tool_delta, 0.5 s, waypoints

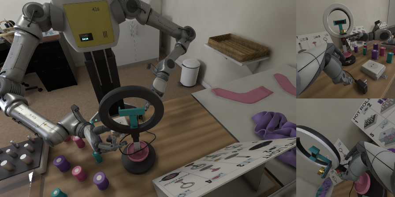R -106 445 306, 99 0 17, 17 0 -99, 30, tips 13 19 134, 16 83 135, 7 47 80, -11 43 71. L -24 508 528, -48 81 -33, -2 36 93, 46, tips 12 -8 134, 16 -94 136, 7 -47 80, -11 -43 71. Base. Camera 1405, -2 66 75, 100 3 0

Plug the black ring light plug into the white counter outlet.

R500500500500500500501t499500500i500500500m500500500r500500499 L482543522493526450499t499500500i500500500m500500499r500500500 B500500500
